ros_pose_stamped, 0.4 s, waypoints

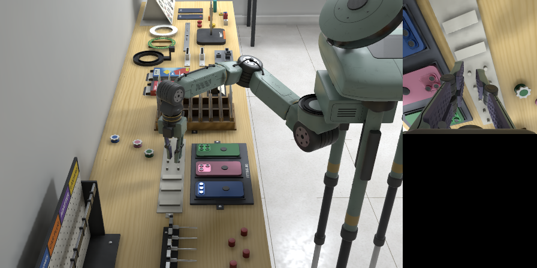R 693 -48 94, 0 0 -100, 94 -34 0, 19. Base. Camera 591 1365 1120, 0 -83 -55, -100 0 -1
pose: {position: {x: 0.6932, y: -0.0483, z: 0.0936}, orientation: {x: -0.819, y: -0.574, z: 0.001, w: 0.002}}
gripper: {position: 0.0189}
base: {forward: 0.0000, left: 0.0000, turn_left: 0.000}

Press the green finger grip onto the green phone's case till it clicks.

pose: {position: {x: 0.7936, y: -0.1780, z: 0.0950}, orientation: {x: -0.819, y: -0.574, z: 0.000, w: -0.003}}
base: {forward: 0.0000, left: -0.0002, turn_left: 0.000}
